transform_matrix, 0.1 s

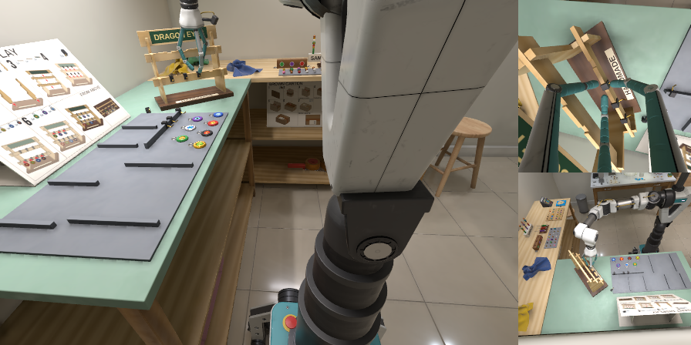R 464 -734 949, 12 -18 -98, 41 90 -12, 27, tips 0 -20 199, 17 10 200, -17 10 199. Base. Camera 118 256 1143, 10 -81 -58, -99 -9 -5
matrix: -0.905 0.410 0.117 0.464 0.386 0.905 -0.180 -0.734 -0.180 -0.117 -0.977 0.949; gripper: 0.027; thumb: 0.000 -0.020 0.199; index: 0.017 0.010 0.200; middle: -0.017 0.010 0.199
base: 0.000 0.000 0.000

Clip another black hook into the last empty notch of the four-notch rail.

matrix: -0.905 0.410 0.116 0.462 0.387 0.905 -0.179 -0.730 -0.178 -0.117 -0.977 0.969; middle: -0.018 0.010 0.199
